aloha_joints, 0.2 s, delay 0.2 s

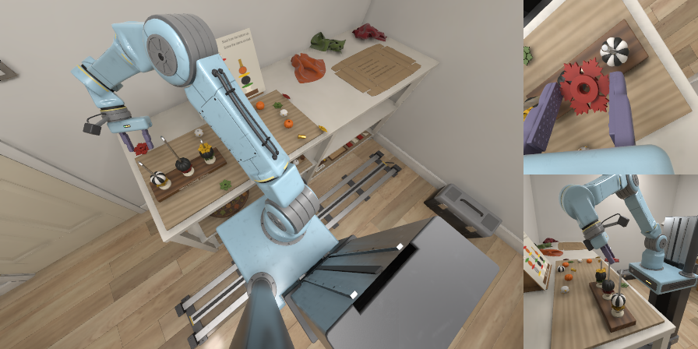R joints -9 42 26 80 -19 96 24, 503 287 247, -49 23 -84, 42 91 1, 47. Torso joints 554. Camera -8 148 701, 37 -27 -89, -58 -81 0
[-0.155, 0.731, 0.461, 1.394, -0.329, 1.673, 0.426, 0.65, 0.554]

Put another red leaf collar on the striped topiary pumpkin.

[-0.169, 0.731, 0.461, 1.398, -0.318, 1.659, 0.443, 0.53, 0.554]
